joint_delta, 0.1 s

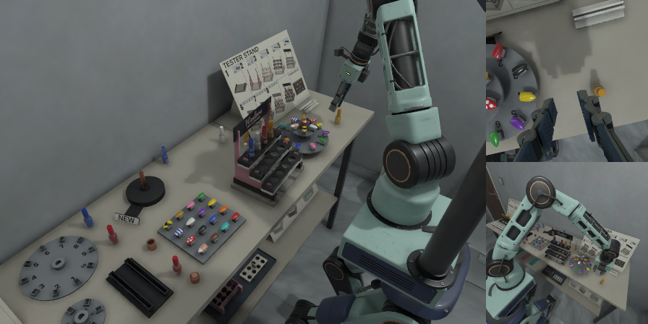R joints 32 35 -31 99 39 50 -84, 387 -413 121, 24 1 -97, 1 -100 -1, 33. Torso joints 313. Base. Camera -21 687 796, 46 -60 -65, -79 -61 0

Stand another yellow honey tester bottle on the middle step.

R536549496445522517474500 T501 B500500500
